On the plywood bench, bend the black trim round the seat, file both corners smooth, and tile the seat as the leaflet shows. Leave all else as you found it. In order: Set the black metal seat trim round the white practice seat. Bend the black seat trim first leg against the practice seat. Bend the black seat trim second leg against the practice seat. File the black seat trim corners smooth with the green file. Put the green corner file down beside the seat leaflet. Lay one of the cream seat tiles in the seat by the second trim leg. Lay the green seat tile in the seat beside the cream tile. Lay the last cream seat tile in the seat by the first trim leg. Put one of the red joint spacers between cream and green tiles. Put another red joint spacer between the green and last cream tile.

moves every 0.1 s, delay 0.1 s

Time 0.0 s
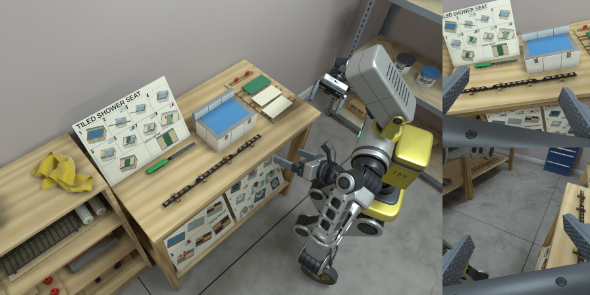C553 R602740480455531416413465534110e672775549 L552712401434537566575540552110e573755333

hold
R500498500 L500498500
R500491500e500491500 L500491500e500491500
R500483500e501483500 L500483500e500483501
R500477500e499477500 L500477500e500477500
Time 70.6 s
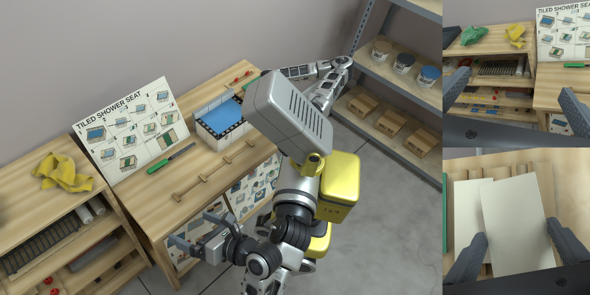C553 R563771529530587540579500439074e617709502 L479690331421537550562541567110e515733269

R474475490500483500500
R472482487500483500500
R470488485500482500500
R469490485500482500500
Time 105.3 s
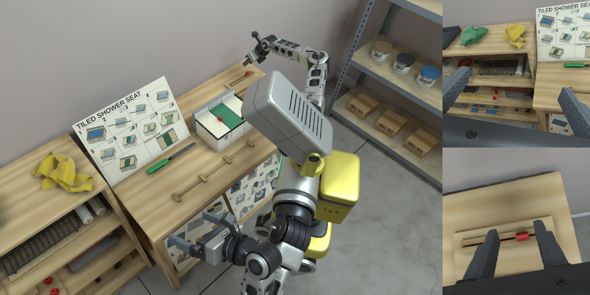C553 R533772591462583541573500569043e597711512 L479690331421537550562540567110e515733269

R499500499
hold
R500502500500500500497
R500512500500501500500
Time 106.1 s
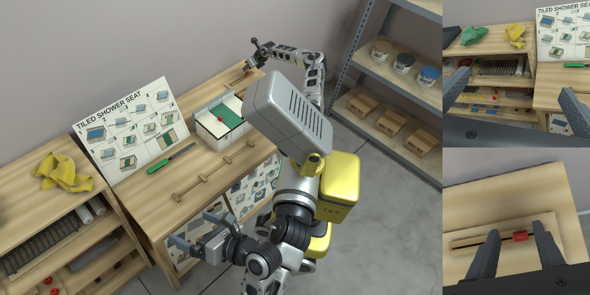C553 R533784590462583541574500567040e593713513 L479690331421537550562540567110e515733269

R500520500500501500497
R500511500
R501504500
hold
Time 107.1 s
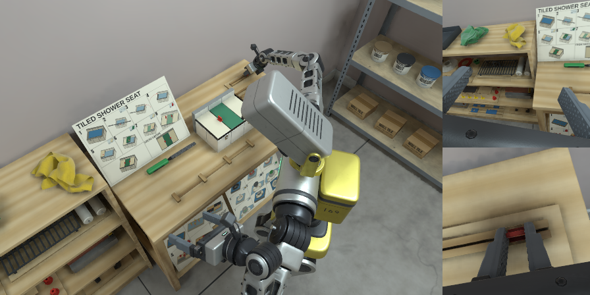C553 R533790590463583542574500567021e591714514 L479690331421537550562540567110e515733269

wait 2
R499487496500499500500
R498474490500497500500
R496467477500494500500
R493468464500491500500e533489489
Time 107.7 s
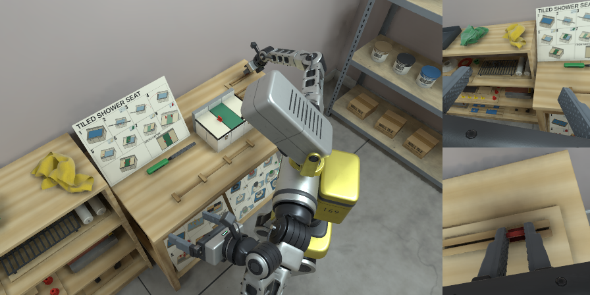C553 R533783587461583541572500569021e598711512 L479690331421537550562540567110e515733269

R491469458500489500500e532492487
R491470456499487500500
R492473456499486500500
R492477456500485500500
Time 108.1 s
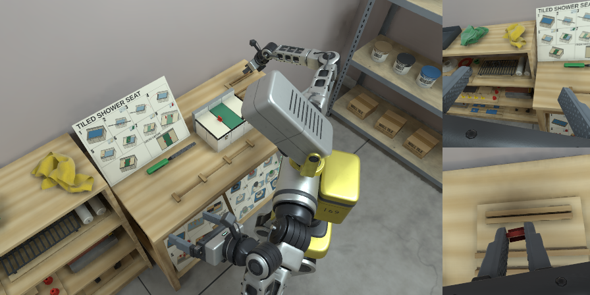C553 R530770570455583534560500580021e610707506 L479690331421537550562540567110e515733269

R492482456500484500500
R492485457499482500500
R492488457499481500500e512501492
R492489456499481500500e512503492
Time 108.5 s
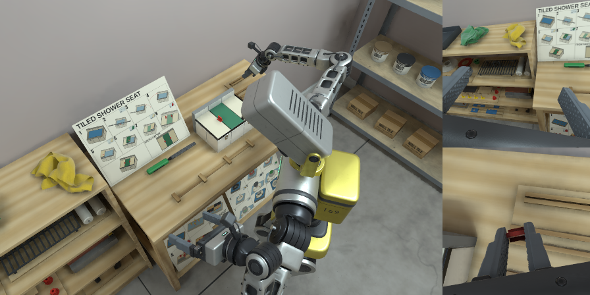C553 R527762551449583523539499592021e617706502 L479690331421537550562540567110e515733269

R493491456499481500500
R493491458499480500500
R492493460499480500500
R492494463500481500500
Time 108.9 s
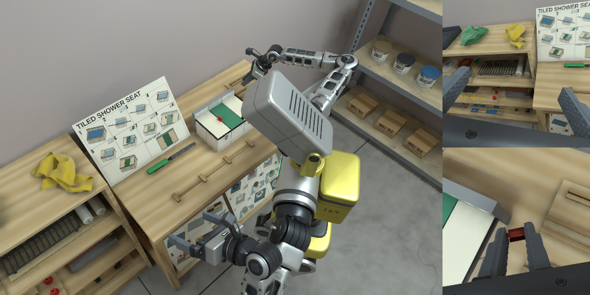C553 R524758533445583507512500599021e620706500 L479690331421537550562540567110e515733269

R492496467500481500500
R491499471499481500500
R490502475499481500500e491506507
R489503478500481500500e490507508
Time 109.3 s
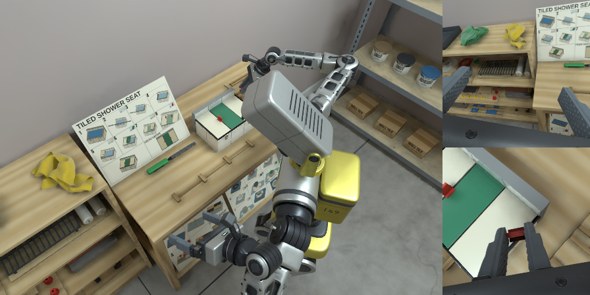C553 R521757519445583491484500599021e618707501 L479690331421537550562540567110e515733269

R489503480500481500500e488505509
R489504481500481500500e486505510
R489504481499481500500
R490504481500481500500
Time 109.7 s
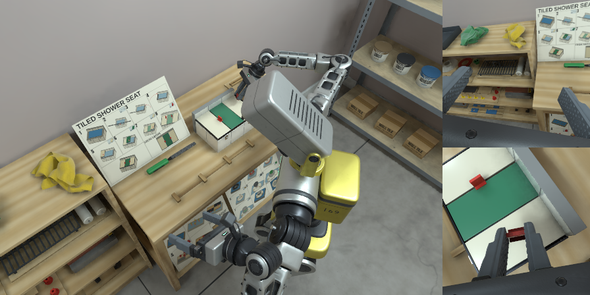C553 R516758511450583476457500590021e612709505 L479690331421537550562540567110e515733269

R491505482500482500500
R491508483500484500500
R494515489500489500500
R497519495500494500500
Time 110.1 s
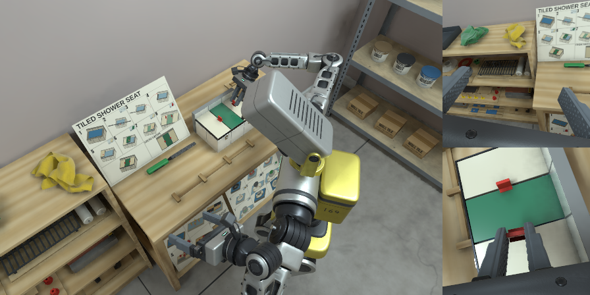C553 R512761503457583464436500576021e606710509 L479690331421537550562540567110e515733269

R499514498
hold
hold
hold
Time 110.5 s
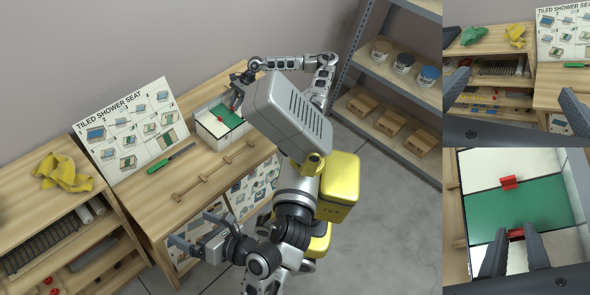C553 R512766502459583463433500574021e605710509 L479690331421537550562540567110e515733269

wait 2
R501503502
R501506503
R501509502
R501510501
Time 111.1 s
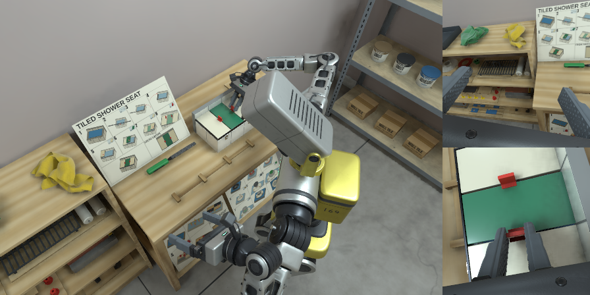C553 R512768503458583463433500575021e605710509 L479690331421537550562540567110e515733269

R500507500
hold
hold
R500501500500500500514
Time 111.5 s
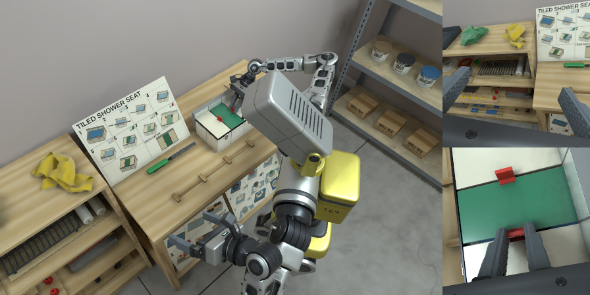C553 R512770503458583463433500575021e604710509 L479690331421537550562540567110e515733269

R500500500500500500513
hold
hold
hold
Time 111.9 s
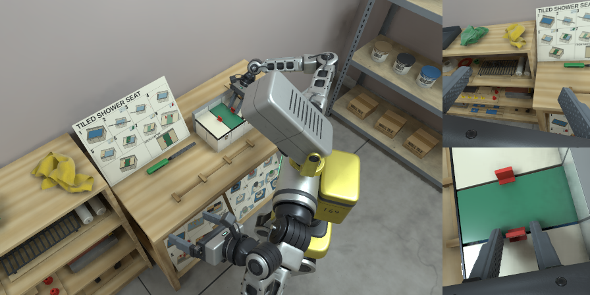C553 R512770503458583463433500575034e604710509 L479690331421537550562540567110e515733269

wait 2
R500493500
R501484500500500500503
R503475500
R507469499500500500507
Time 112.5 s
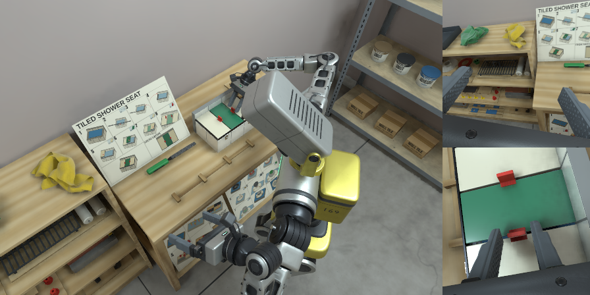C553 R513765503458583463433500575037e606710509 L479690331421537550562540567110e515733269

R516467497
R524467495500500500511e523502488
R531468494
R533469495499499500505
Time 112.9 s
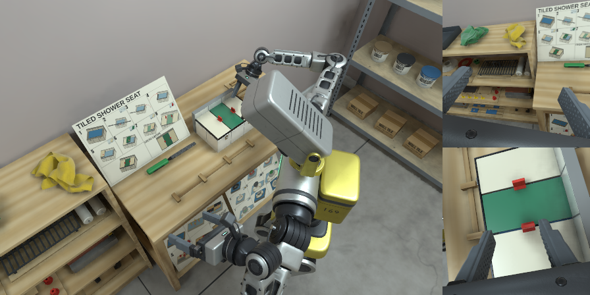C553 R520751502458583463434499575055e615710504 L479690331421537550562540567110e515733269

R529474495
R521481496
R511490498
hold
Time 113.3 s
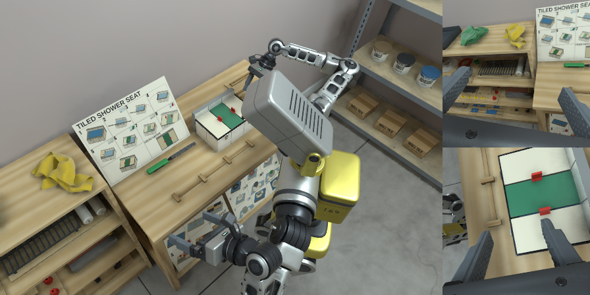C553 R531741500458583463433500575060e622710499 L479690331421537550562540567110e515733269

hold
hold
hold
hold
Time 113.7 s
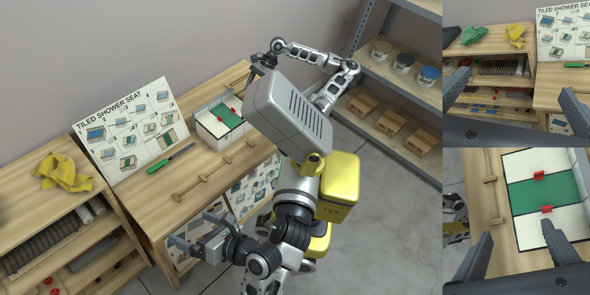C553 R532741500458583462433500574060e622710499 L479690331421537550562540567110e515733269

hold
hold
hold
hold
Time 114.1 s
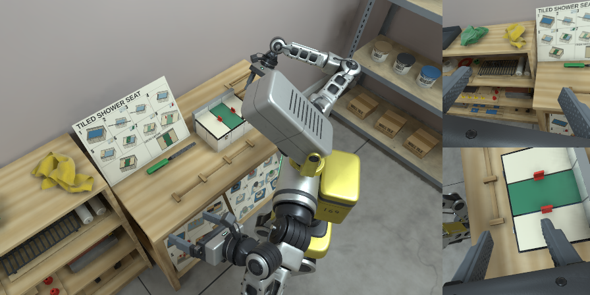C553 R532741500458583462433500574060e622710499 L479690331421537550562540567110e515733269

hold
hold
hold
hold
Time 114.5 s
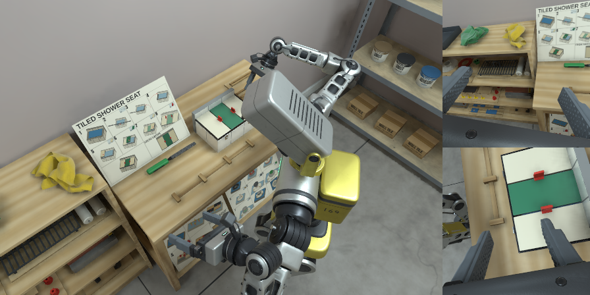C553 R532741500458583462433500574060e622710499 L479690331421537550562540567110e515733269

done
